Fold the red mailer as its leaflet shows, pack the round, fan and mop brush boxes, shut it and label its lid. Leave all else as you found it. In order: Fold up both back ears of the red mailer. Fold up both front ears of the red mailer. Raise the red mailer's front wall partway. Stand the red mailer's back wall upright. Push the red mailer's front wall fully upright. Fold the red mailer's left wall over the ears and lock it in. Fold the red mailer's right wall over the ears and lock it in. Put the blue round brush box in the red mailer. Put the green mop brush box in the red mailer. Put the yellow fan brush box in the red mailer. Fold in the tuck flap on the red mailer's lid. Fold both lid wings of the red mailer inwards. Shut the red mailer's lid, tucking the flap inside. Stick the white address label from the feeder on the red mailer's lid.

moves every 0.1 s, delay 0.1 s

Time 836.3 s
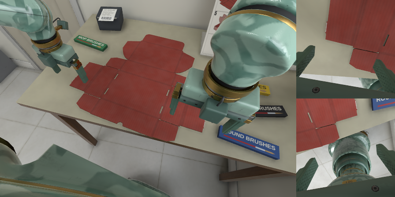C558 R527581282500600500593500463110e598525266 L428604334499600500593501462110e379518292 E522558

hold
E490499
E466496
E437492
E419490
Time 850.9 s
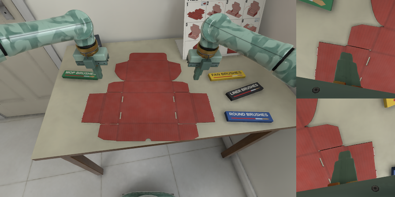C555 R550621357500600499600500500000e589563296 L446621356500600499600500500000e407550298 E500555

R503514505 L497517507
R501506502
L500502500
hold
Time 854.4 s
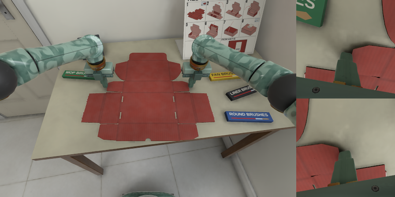C555 R549636360501600500600499501000e581569297 L446637360499600500600501500000e414560299 E500555

R493486499 L507486499
R493487499 L507487499
R498495499 L502495499
R504505500 L497506499
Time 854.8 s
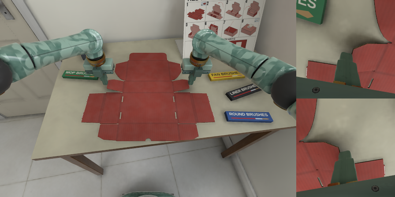C555 R548632360501600500600499501000e582567297 L447633360499600500600501500000e413557300 E500555

R506514500 L494515499
R505517500 L495517500
R502514499 L498513499
R499507499 L501507500
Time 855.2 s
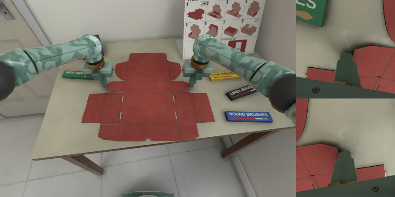C555 R549638360500600500600500501000e581570296 L446639359500600500600500500000e414561299 E500555

R497502499 L503502500
R495499499 L505499499
R495493500 L504494499e499493502
R494487499 L505488499
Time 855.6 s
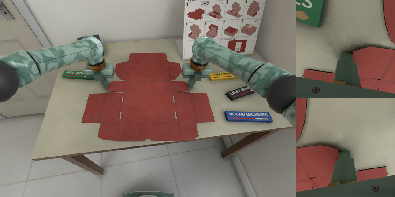C555 R549638360501600500600499501000e581570296 L446639359499600500600501500000e414560299 E500555

R491482499 L508482499
R488480500 L512479499
R484479500 L517478499
R479479499 L520480499500501498500
